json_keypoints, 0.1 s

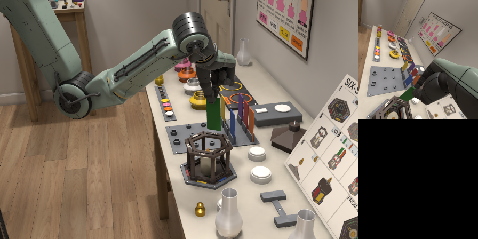R 533 -200 1066, 9 6 -99, 83 55 11, 0, tips 20 46 148, 22 64 149, 8 54 76, -14 52 67. Base. Camera 20 -1108 1556, 36 80 -47, 90 -43 -3
{"arm": {"points": [521.7, -207.2, 1184.8, 524.3, -205.2, 1064.5, 540.9, -194.3, 1066.7], "thumb": [20.1, 46.1, 147.7], "index": [22.3, 63.9, 148.8], "middle": [8.1, 54.1, 75.8], "ring": [-13.5, 52.1, 66.9]}, "base": [0.0, 0.0, 0.000]}

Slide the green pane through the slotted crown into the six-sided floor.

{"arm": {"points": [521.8, -207.3, 1176.6, 524.0, -205.1, 1056.2, 540.4, -193.9, 1058.4], "thumb": [20.6, 51.1, 145.8], "index": [22.6, 58.9, 146.9], "middle": [8.1, 54.2, 75.5], "ring": [-13.5, 51.4, 67.2]}}
